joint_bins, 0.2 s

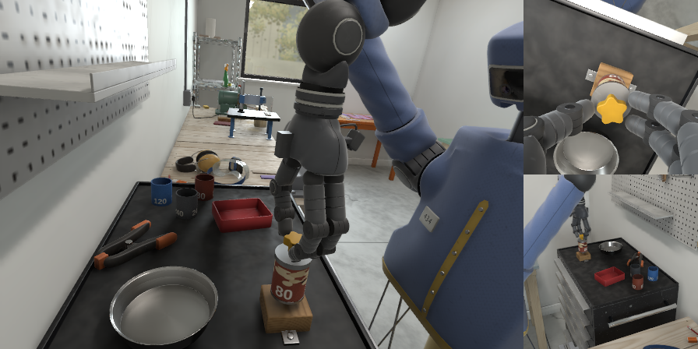R joints 139 6 -102 105 -69 45 86, 561 172 152, 0 0 -100, -29 96 0, 37, tips 0 -30 177, 15 29 178, -15 29 178. Torso joints 495. Camera 685 535 385, -16 -92 -36, -99 13 10

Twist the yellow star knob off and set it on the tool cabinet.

122 129 136 127 118 125 202 62 128 128 128 128 128 128 128 128 128 128
